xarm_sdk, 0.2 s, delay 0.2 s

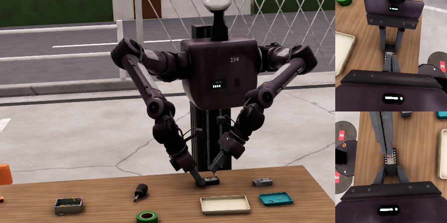R 564 -236 17, 1 51 -86, 100 -2 0, 34. L 560 -185 51, -1 -64 -77, -100 2 0, 2. Camera 2233 -666 730, -95 19 -26, 21 98 -4
right.set_servo_cartesian([563.8, -235.9, 16.9, 179.7, -30.5, 89.3])
right.set_gripper_position(263)
left.set_servo_cartesian([559.9, -184.8, 51.1, 180.0, -39.8, -91.0])
left.set_gripper_position(14)

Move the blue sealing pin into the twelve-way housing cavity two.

right.set_servo_cartesian([561.9, -236.8, 7.0, 180.0, -30.0, 89.0])
right.set_gripper_position(0)
left.set_servo_cartesian([560.5, -185.2, 48.0, 179.9, -39.8, -91.2])
left.set_gripper_position(27)
